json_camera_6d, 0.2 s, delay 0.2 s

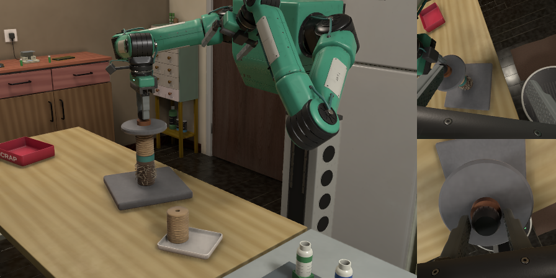R -202 -80 1503, 0 95 32, -40 -29 87, 43. L 42 -266 1434, -49 47 74, 87 26 41, 110. Base. Camera 659, 0 -95 -32
{"right": {"position": [-0.202, -0.080, 1.503], "rotation": [-0.916, 0.130, -0.379, -0.400, -0.291, 0.869], "gripper": 0.043}, "left": {"position": [0.042, -0.266, 1.434], "rotation": [-0.001, -0.846, 0.534, 0.872, 0.260, 0.415], "gripper": 0.110}, "base": [0.000, 0.000, 0.000]}

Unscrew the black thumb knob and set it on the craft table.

{"right": {"position": [-0.202, -0.079, 1.504], "rotation": [-0.885, -0.145, 0.443, 0.466, -0.288, 0.837], "gripper": 0.043}, "left": {"position": [0.042, -0.266, 1.434], "rotation": [-0.001, -0.845, 0.534, 0.872, 0.261, 0.415], "gripper": 0.110}, "base": [0.000, 0.000, 0.000]}
